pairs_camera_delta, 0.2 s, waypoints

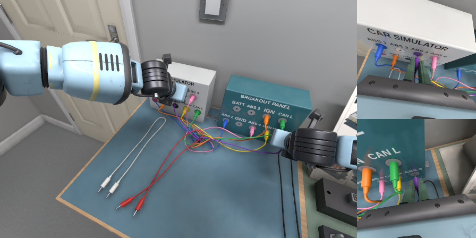R 343 73 561, 27 7 96, 92 28 -28, 11. L -3 -80 613, 27 8 96, 92 28 -28, 11. Base. Head 0 46. Camera 517, 0 -70 -72

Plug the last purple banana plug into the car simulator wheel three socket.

R: position x=+4 y=-6 z=+6 rotation rx=-0.1 ry=+0.0 rz=+0.0 grip=-11 | L: position x=+3 y=-5 z=+6 rotation rx=-0.1 ry=-0.1 rz=+0.0 grip=-11 | base forward=+0 left=+0 turn_left=+0.0
